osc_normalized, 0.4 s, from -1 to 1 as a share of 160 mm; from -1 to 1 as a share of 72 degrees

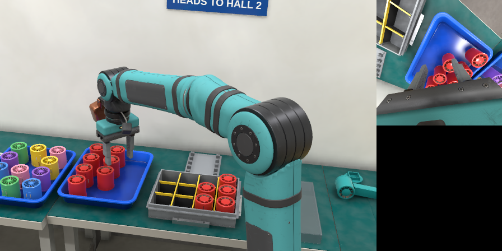R 643 291 113, 0 -1 -100, -45 90 -1, 60. Camera -534 341 806, 87 -18 -45, -18 -98 4

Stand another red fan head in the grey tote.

[0.061, 0.126, -0.085, -0.001, 0.002, 0.000, -0.09]
